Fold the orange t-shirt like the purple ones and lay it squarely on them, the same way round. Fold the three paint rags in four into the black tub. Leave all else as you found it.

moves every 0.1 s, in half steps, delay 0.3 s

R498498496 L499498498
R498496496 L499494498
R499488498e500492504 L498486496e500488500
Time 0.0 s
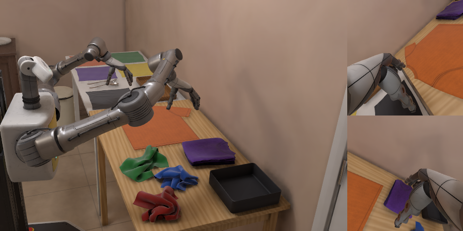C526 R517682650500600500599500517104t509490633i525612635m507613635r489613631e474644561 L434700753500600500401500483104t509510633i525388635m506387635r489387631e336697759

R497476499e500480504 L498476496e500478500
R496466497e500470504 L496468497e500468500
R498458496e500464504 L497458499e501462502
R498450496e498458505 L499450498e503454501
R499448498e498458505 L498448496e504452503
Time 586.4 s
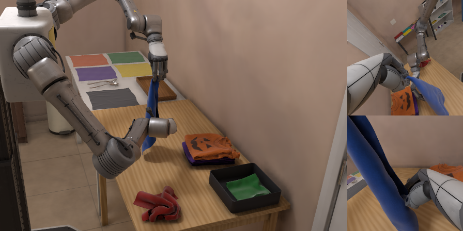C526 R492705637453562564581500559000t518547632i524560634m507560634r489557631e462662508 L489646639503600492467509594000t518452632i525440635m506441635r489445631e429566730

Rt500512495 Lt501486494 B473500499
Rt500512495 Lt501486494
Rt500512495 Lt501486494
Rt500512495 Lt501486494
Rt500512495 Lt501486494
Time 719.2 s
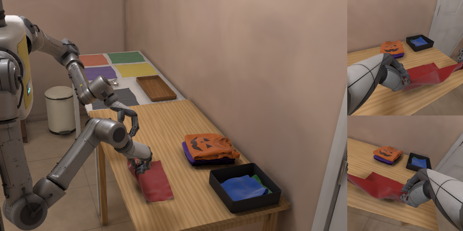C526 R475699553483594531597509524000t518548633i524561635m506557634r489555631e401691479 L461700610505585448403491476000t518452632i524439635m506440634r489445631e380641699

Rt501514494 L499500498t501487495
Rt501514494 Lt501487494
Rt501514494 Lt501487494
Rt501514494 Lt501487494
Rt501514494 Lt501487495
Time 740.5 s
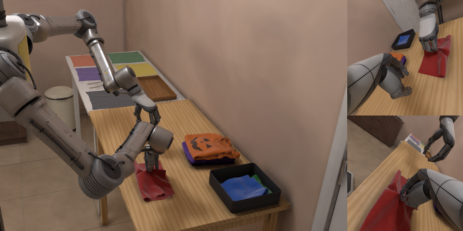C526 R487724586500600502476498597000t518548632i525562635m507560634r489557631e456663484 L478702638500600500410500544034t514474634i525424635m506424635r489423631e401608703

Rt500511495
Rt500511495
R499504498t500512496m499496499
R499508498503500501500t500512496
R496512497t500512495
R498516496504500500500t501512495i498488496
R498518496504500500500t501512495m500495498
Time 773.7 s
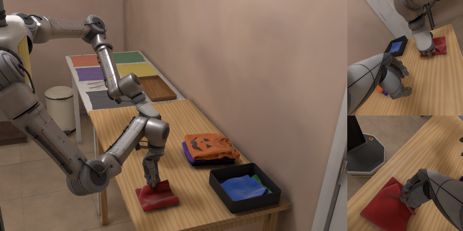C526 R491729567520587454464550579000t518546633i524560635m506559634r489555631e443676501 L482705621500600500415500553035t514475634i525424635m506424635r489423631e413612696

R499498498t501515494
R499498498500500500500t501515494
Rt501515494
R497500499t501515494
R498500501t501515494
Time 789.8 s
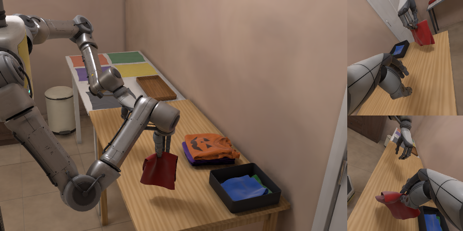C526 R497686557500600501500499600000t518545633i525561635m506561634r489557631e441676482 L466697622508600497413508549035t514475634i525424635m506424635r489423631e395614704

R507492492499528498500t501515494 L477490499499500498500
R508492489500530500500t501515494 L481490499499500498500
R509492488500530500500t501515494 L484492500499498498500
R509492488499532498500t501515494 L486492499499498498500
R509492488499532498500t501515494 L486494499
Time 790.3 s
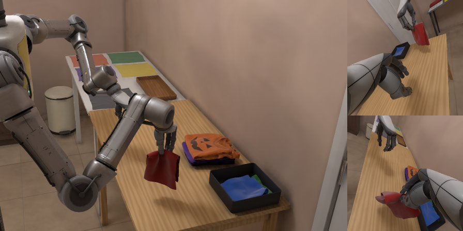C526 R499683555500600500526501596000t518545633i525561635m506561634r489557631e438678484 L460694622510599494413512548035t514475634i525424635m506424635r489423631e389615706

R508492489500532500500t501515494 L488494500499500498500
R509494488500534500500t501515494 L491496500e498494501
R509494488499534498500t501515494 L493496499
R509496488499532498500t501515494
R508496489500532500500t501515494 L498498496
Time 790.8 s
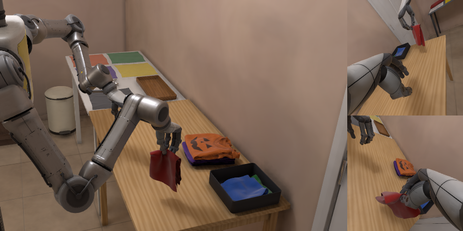C526 R502681552499600500554501584000t518545633i525561635m506561634r489557631e435680487 L457693622512599494413514547035t514475634i525424635m506424635r489423631e385615707

R508496489500532500500t501515494
R509494491499530498500t501515494i498490496
R509496491499526498500t501514494
R506496490500524500500t501514494
R506496490500524500500t501514494
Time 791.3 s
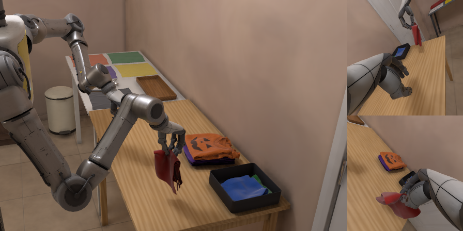C526 R505680550499600500577500563000t518545633i525561635m506561634r489557631e432682491 L456692622512599494413514547035t514475634i525424635m506424635r489423631e385614708

R506496490499522498500t501514494
R505496493497518499500t501514494e506500506
R502498495498514501500t501514494e511496494
R502498495500510500500t501514494e511494487
R502498495500506500500t501514494e508496489
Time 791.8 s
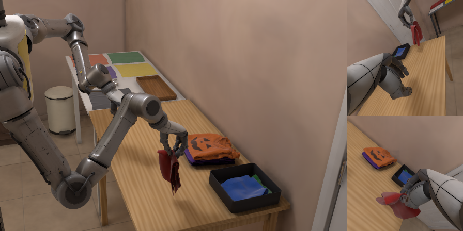C526 R508680548500600500590500544000t518545632i524561635m506561634r489557631e431683495 L456692622512599494413514547035t514475634i525424635m506424635r489423631e385614708

Rt501514494e504498495
Rt501514494
Rt501514494
Rt501514494
Rt501514494
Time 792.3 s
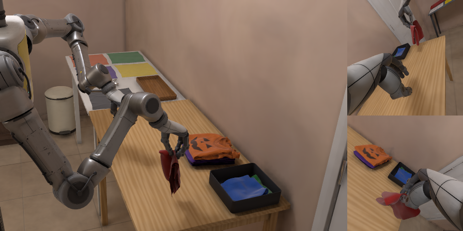C526 R509679547499600500593501536000t518545632i524561635m506561634r489557631e433682493 L456692622512599494413514547035t514475634i525424635m506424635r489423631e385614708

Rt501514494
Rt501514494
Rt501514494
Rt501514494
Rt501514494
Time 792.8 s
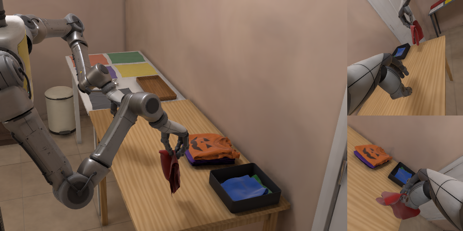C526 R509679547499600500593501536000t518545632i524561635m506561634r489557631e433682493 L456692622512599493413514547035t514475634i525424635m506424635r489423631e385614708

Rt501514494
Rt501514494
Rt501514494
Rt501514494
Rt501514494 B505500500
Rt501514494 B515500500
Rt501514494 B527500500
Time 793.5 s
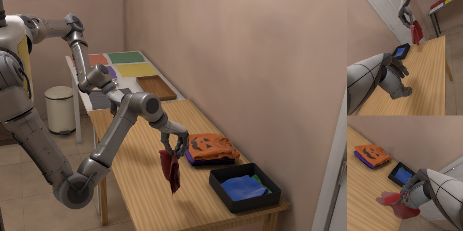C526 R509679547499600500593501536000t518545632i524561635m506561634r489557631e433682493 L456692622512599493413514547035t514475634i525424635m506424635r489423631e385614708

Rt501514494 B538500500
Rt501514494 B545500500
Rt501514494 B547500500
Rt501514495 B545500500
Rt501514495 B540500500
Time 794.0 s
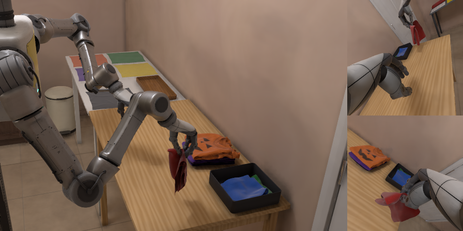C526 R518679549500600500593500536000t518545632i524561635m506561634r489557631e443682496 L466692625512599494413514547035t514475634i525424635m506424635r489423631e396614710

Rt501514494 B531500500
Rt501514494 B520500500
Rt501514494
Rt501514494
Rt501514494
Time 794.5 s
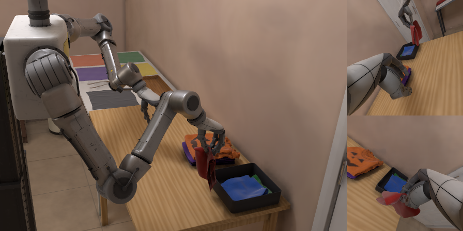C526 R541680555499600500593501536000t518545633i524561635m506561634r489557631e465682501 L489693631512599493413514547035t514475634i525424635m506424635r489423631e417614716

Rt501514494
Rt501514494
Rt501514494
Rt501514494
Rt501514494
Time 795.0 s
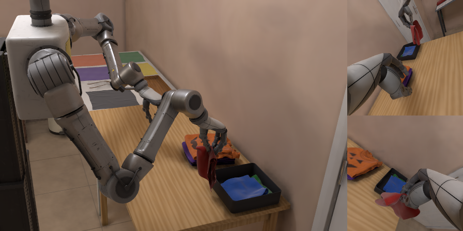C526 R542679555500600500593500536000t518545632i524561635m506561634r489557631e467682502 L490692631512599494413514547035t514475634i525424635m506424635r489423631e419614716

Rt501514494
Rt501514494
Rt501514494
Rt501514494
Rt501514494
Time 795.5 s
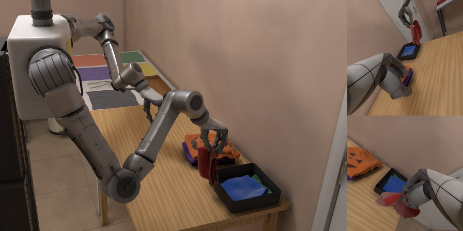C526 R542679555499600500593501536000t518545632i524561635m506561634r489557631e467682502 L490692631512599494413514547035t514475634i525424635m506424635r489423631e419614716

Rt501514494
Rt501514494
Rt501514494
Rt501514494
Rt501514494
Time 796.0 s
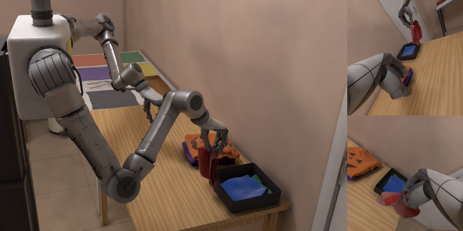C526 R543679555499600500593501536000t518545632i524561635m506561634r489557631e467682502 L490692631512599493413514547035t514475634i525424635m506424635r489423631e419614716

Rt501514494
Rt501515494
Rt501515494
Rt501514494
Rt501514494
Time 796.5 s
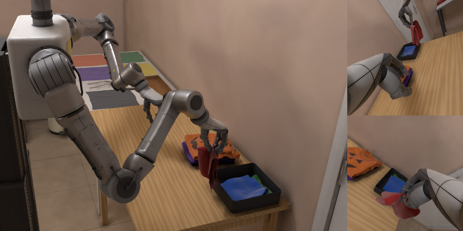C526 R543679555499600500593501536000t518545632i524561635m506561634r489557631e467682502 L490692631512599493413514547035t514475634i525424635m506424635r489423631e419614716

Rt501515494
Rt501515494
Rt501515494
Rt501514494
Rt501514494
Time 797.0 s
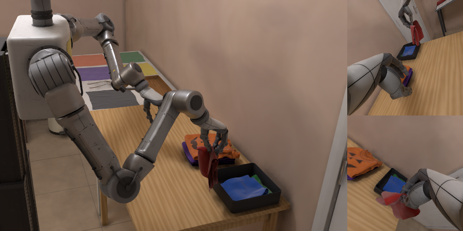C526 R543679555499600500593501536000t518545632i524561635m506561634r489557631e467682502 L490692631512599493413514547035t514475634i525424635m506424635r489423631e419614716

R499502498t501515494
R499510498t501515494
R499520498t501515494
R499526498t501514494
R499528498501502497500t501514494
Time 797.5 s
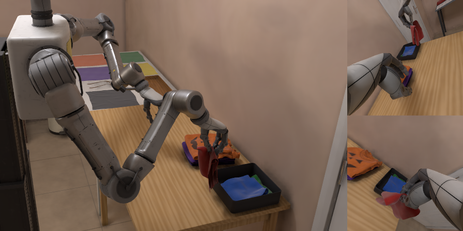C526 R543680555499600500593501536000t518545632i524561635m506561634r489557631e467682502 L490692631512599493413514547035t514475634i525424635m506424635r489423631e419614716

R501530497t501515494
R502532499t501515494
R504532500t501514494
R504534500t501514494
R504536500t501514494
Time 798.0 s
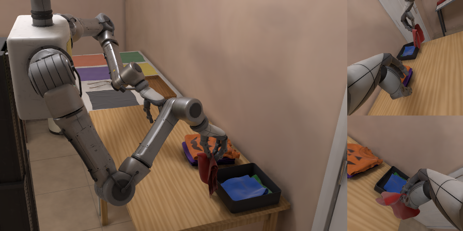C526 R543687556500600500594500535000t518545632i524561635m506561634r489557631e463684500 L490692631512599493413514547035t514475634i525424635m506424635r489423631e419614716

R507536501t501515494
R511534503t501515494
R514530504t501514494
R519528506501500502500t501514494
R524526507499500503500t501514494
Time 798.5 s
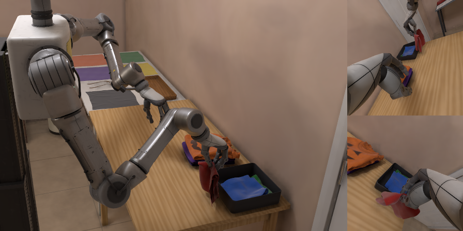C526 R545697556500600500594500535000t518545632i524561635m506561634r489557631e459686500 L490692631512599493413514547035t514475634i525424635m506424635r489423631e419614716

R530524509499500503500t501515494
R534522511497500504500t501515494
R536520512498500505500t501514494
R536520512498500505500t501514494
R534518511498500505500t501515494
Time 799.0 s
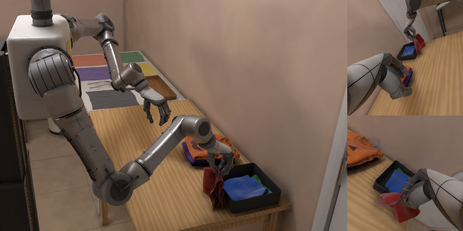C526 R551705559498600499594503535000t518545632i524561635m506561634r489557631e462684502 L490692631512599494413514547035t514475634i525424635m506424635r489423631e419614716

R529516512498500505500t501515494
R525516509498500505500t501514494
R523514505498500505500t501514494
R522514506497500506500t501515494e534478509
R520514507497500506500t501515494e538474502
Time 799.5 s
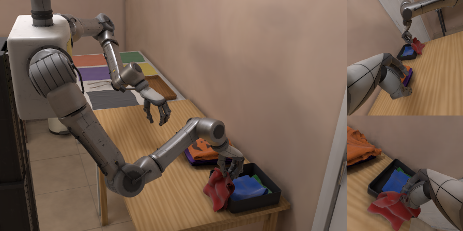C526 R561711562491600497593509535000t518545632i524561635m506561634r489557631e471680507 L490692631512599494413514547035t514475634i525424635m506424635r489423631e419614716

R521512505497500506500t501515494e538474502
R521512505499500507500t501514494e534474509
R521510505499500507500t501515494
R520506507498500505500t501515494
R520504507497500506500t501515494
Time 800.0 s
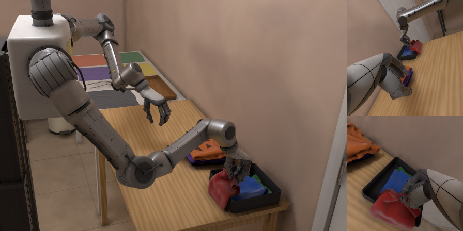C526 R567716565484599493592517535000t518545632i524561635m506561634r489557631e480674510 L490692631512599494413514547035t514475634i525424635m506424635r489423631e419614716

R519502506497500506500t501515494
R516500505498500505500t501515494
R511498503t501515494
Rt501515494
Rt501515494
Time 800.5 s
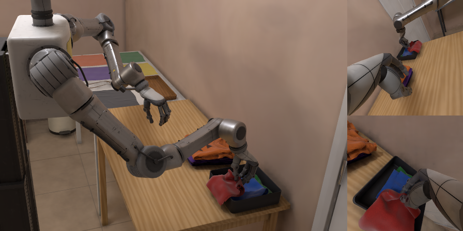C526 R572718567477597491591525534000t518545632i524561635m506561634r489557631e487668515 L490692631512599494413514547035t514475634i525424635m506424635r489423631e419614716

Rt501515494
Rt501515494
Rt501515494
Rt501515494
Rt501514494
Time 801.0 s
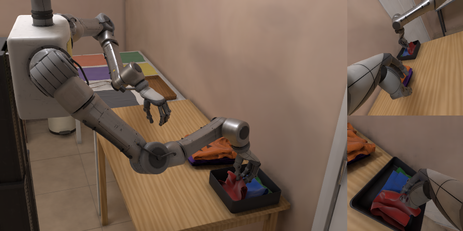C526 R574718567476597491590526534000t518545633i524561635m506561634r489557631e489666516 L490692631512599493413514547035t514475634i525424635m506424635r489423631e419614716

Rt501514494
Rt501515494
R502500499t501515494
R507500501t501515494
R511498503t501514494
R514498504t501514494
R516498505498500501500t501515494
R518498504t501515494
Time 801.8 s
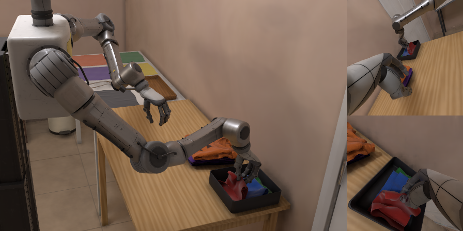C526 R575718568476597491590526534000t518545633i524561635m506561634r489557631e489666517 L490692631512599493413514547035t514475634i525424635m506424635r489423631e419614716

R521498505t501515494
R521498505t501514494
R519498506t501514494
R517498507501500502500t501515494
R517498507t501515494
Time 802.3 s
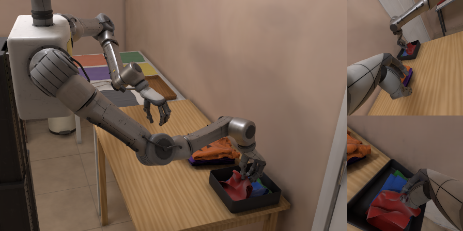C526 R580719569475596490590527534000t518545633i524561635m506561634r489557631e493661521 L490692631512599494413514547035t514475634i525424635m506424635r489423631e419614716

R514498504t501515494
R510498501t501514494
R506496499t501514494
R502496499t501515494
R499498498t501515494
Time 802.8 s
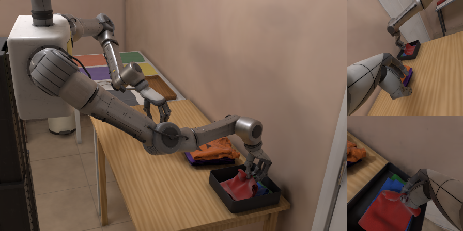C526 R585719572474596490590528534000t518545633i524561635m506561634r489557631e498654527 L490692631512599494413514547035t514475634i525424635m506424635r489423631e419614716

Rt501515494
Rt501514494
Rt501514494
R499498498t501515494
R502500499t501515494
R503502501498500501500t501515494
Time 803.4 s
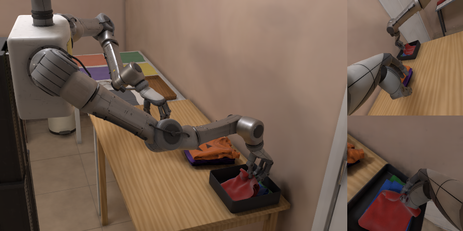C526 R587719572474596490590528534000t518545633i524561635m506561634r489557631e499653528 L490692631512599493413514547035t514475634i525424635m506424635r489423631e419614716

R504502500t501514494
R504504500t501514494
R504504500501500502500t501515494
R503502501t501515494
R502502499t501515494
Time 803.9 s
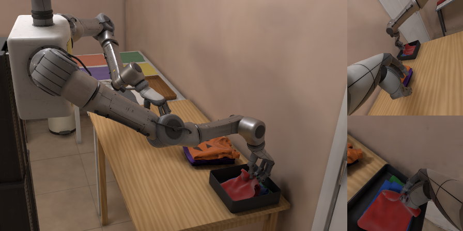C526 R588720572473596489590529534000t518545633i524561635m506561634r489557631e500650531 L490692631512599493413514547035t514475634i525424635m506424635r489423631e419614716

R499504498501500497500t501514494
R497504499502500495500t501514494
R496506497502500495500t501515494
R495506496502500492500t501515494
R495504496502500492500t501514494
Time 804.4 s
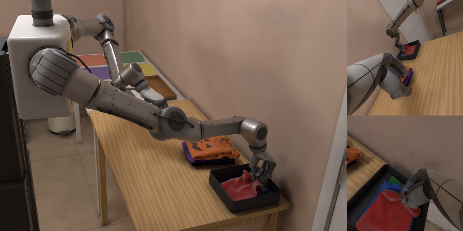C526 R590722573473596490590528534000t518545633i524561635m506561634r489557631e502645535 L490692631512599493413514547035t514475634i525424635m506424635r489423631e419614716

R495504496503500494500t501514494
Rt501515494
Rt501515494
Rt501514494
Rt501514494
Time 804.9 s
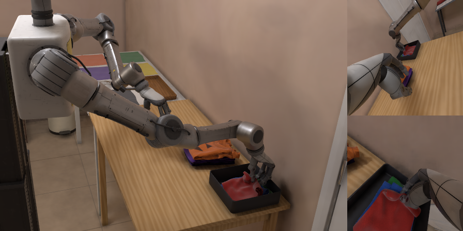C526 R590724573479597492591522535000t518545633i524561635m506561634r489557631e499651532 L490692631512599493413514547035t514475634i525424635m506424635r489423631e419614716

Rt501514494
Rt501515494
Rt501514494
R495496496t501514494
Rt501514494
Rt501515494
Rt501515494
Rt501514494
R495496498501500497500t501513495i499491497m500496499
R495496498503500489500t500506498i499495498m500499499r500503500
R496496497507500480500t499496501i500501500m501502500r500507500
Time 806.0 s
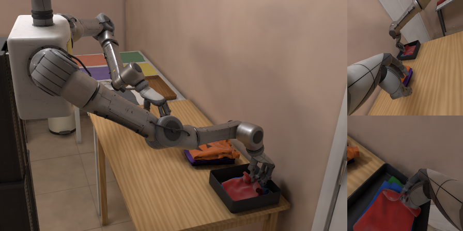C526 R590724573479597492591522535000t518545633i524561635m506561634r489557631e499651531 L490692631512599493413514547035t514475634i525424635m506424635r489423631e419614716

R497496499511500474500t498492502i500504501m501503501r500508500
R496494502513500470500t498491502m500503501
R496494502514500467500t499493501i500503500m500503501r500503500
R497496499512500468500m500502500
R497496499513500470500i500502500m500502500r500502500
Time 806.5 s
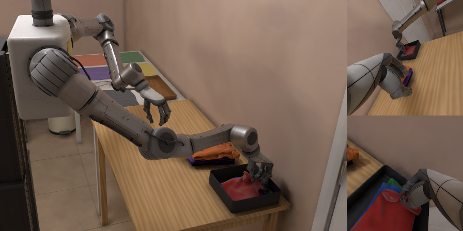C526 R590723573492600496593509535006t517541634i525563635m507563635r489563631e494660524 L490692631512599493413514547035t514475634i525424635m506424635r489423631e419614716

R497496499513500470500
R499496498512500468500t500497500i500504500m500503500r500504500
R499496498512500468500t500498500i500502500m500502500r500502500
R499498498512500468500t499496500i500505500m500504500r500504500
R497498499512500471500t500499500i500501500m500501500r500501500
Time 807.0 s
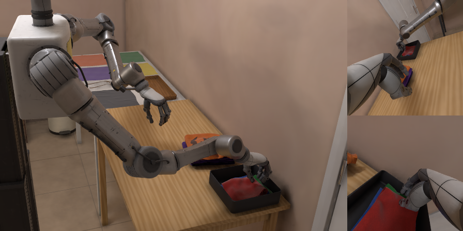C526 R591722574520598508591478535016t516534635i525566636m507567636r489567631e482672517 L490692631512599493413514547035t514475634i525424635m506424635r489423631e419614716

R498496501510500476500t499496500i500504500m500504500r500504500
R503496501507500480500t500498500i500501500m500501500r500501500
R504496500507500483500t499496500i500504500m500504500r500504500
R504496500507500483500t500499500i500501500m500501500r500501500
R507496501506500485500t500497500i500503500m500503500r500503500
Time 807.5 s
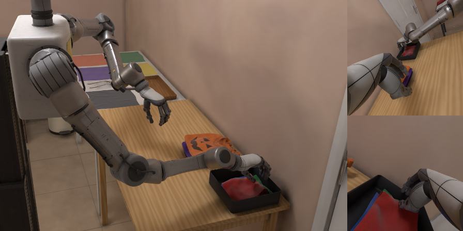C526 R592720575545588517582452531024t515531635i525571636m507571636r489572631e472679520 L490692631512599493413514547035t514475634i525424635m506424635r489423631e419614716

R506498503505500488500t500499500i500501500m500501500r500501500
R506498503503500489500t500497500i500503500m500503500r500503500
R505500502502502492500t500498500i500501500m500501500r500501500
R504496500503502494500t500498500i500502500m500502500r500502500
R502496499
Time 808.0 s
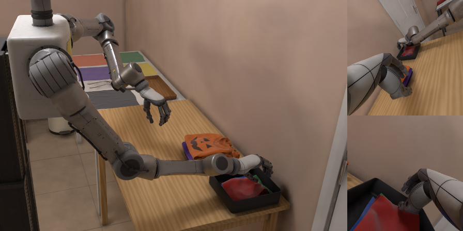C526 R595720576556580522575440528032t515527635i525575636m507575636r489576631e468678532 L490692631512599494413514547035t514475634i525424635m506424635r489423631e419614716

hold
hold
hold
hold
R499496498
